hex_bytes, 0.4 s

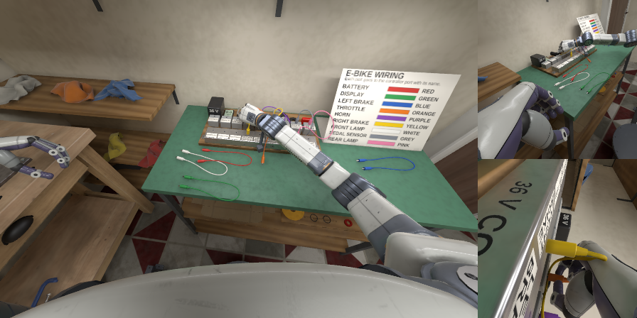R 51 467 628, 15 48 86, -95 -17 26, 1, tips 14 35 106, 18 56 108, 7 45 63, -11 43 56, -22 41 51. L -495 354 242, 50 84 -22, -61 15 -78, 24, tips 15 -28 124, 21 -66 125, 4 -66 125, -12 -67 122, -27 -69 109. Base. Camera 538, 0 79 62, 100 0 0

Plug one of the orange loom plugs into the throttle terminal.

82A7F77F1800800800FFF800800800800800800800800800800800800800800800800800800800800800C1A800800800800800800800800800800800800800800800800800800
